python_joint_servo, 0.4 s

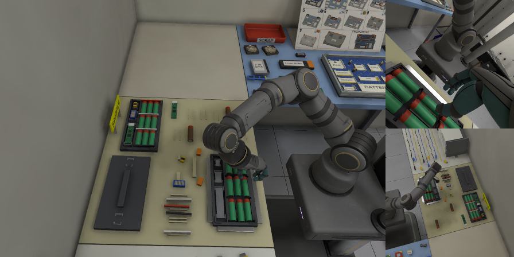R joints -140 -55 -93 87 -27 114 -128, 379 80 877, 0 0 -100, -100 0 0, 28, tips 13 17 105, 20 57 105, 6 57 105. Torso joints 382. Base. Camera 566 480 1558, -3 -64 -76, -100 0 4
arm.servo_j([-2.448, -0.964, -1.629, 1.515, -0.472, 1.988, -2.239])
arm.gripper.move(0.028)
arm.move_thumb(0.013, 0.017, 0.105)
arm.move_index(0.020, 0.057, 0.105)
arm.move_middle(0.006, 0.057, 0.105)
torso.move(0.382)
base.move(0.000, 0.000, 0.000)

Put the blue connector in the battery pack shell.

arm.servo_j([-2.471, -0.826, -1.718, 1.460, -0.362, 2.011, -2.324])
arm.gripper.move(0.024)
arm.move_thumb(0.013, 0.021, 0.104)
arm.move_index(0.020, 0.058, 0.105)
arm.move_middle(0.006, 0.058, 0.105)
base.move(0.000, 0.000, 0.001)
